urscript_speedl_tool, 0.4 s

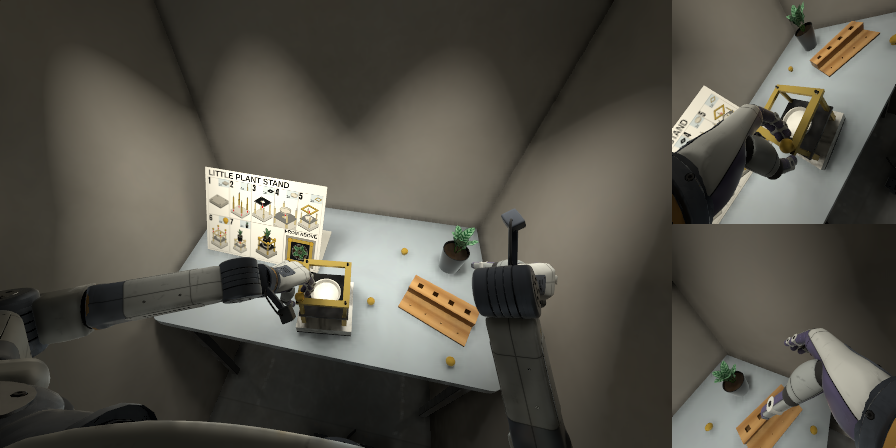R 351 486 310, 6 76 64, 100 0 -10, 96, tips 15 -12 123, 21 106 124, 4 106 125, -13 107 122, -28 104 102. L -93 639 325, 0 100 -1, -66 0 -75, 30, tips 15 -25 124, 24 -69 125, 7 -70 125, -10 -40 66, -22 -40 60. Base. Camera 1648, 0 75 66, 100 0 0

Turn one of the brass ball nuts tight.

speedl(in_tool([0.000, 0.000, 0.000, 0.00, 0.00, 0.00]), a=5) # right
rq_move(0) # right
set_thumb([0.000, 0.000, 0.000]) # right
set_index([0.000, 0.000, 0.000]) # right
set_middle([0.000, 0.000, 0.000]) # right
set_ring([0.000, 0.000, 0.000]) # right
set_little([0.000, 0.000, 0.000]) # right
speedl(in_tool([0.000, -0.001, -0.002, 0.00, 0.00, -1.89]), a=5) # left
rq_move(175) # left
set_thumb([0.000, 0.000, 0.000]) # left
set_index([0.000, 0.000, 0.000]) # left
set_middle([0.000, 0.000, 0.000]) # left
set_ring([0.000, 0.000, 0.000]) # left
set_little([0.000, 0.000, 0.000]) # left
set_base([0.000, 0.000, 0.000])
